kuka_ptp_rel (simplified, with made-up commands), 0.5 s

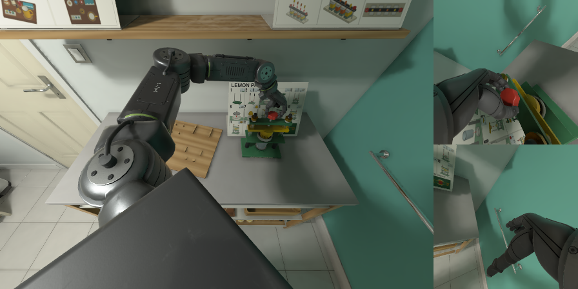R joints 132 57 -118 115 -98 67 -122, 520 -230 406, 0 0 -100, 100 0 0, 81, tips 13 -10 103, 18 89 104, 3 90 105, -11 90 102, -24 88 86. L joints 96 52 -105 81 108 -47 -24, 609 254 251, -1 3 -100, -71 71 3, 37, tips 15 -15 104, 20 -64 105, 5 -64 105, -8 -34 51, -17 -33 46. Torso joints 821. Base. Head 48 52. Camera 103 55 665, 41 46 -79, 74 -67 0

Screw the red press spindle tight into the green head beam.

R: PTP_REL {A1 0.22, A2 0.21, A3 0.06, A4 0.24, A5 0.07, A6 0.17, A7 0.00}
L: PTP_REL {A1 1.46, A2 0.51, A3 -1.84, A4 1.91, A5 -1.96, A6 1.93, A7 5.24}
L: GRIP(38.2)
L: SET_thumb({thumb_x 2.6, thumb_y 11.6, thumb_z 2.0})
L: SET_index({index_x 0.6, index_y -6.9, index_z 1.2})
L: SET_middle({middle_x 0.2, middle_y -7.6, middle_z 1.6})
L: SET_ring({ring_x 0.2, ring_y 0.2, ring_z -0.2})
SET_base({forward -0.1, left 0.1, turn_left 0.06})
